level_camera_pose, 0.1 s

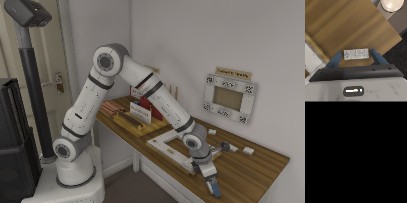R 234 547 568, 39 92 3, 9 0 -100, 90. Base. Camera 564, 1 36 93, 100 -2 0
R558637392539592503509500400090 B500500500

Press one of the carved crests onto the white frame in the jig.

R558637392539592503509500400050
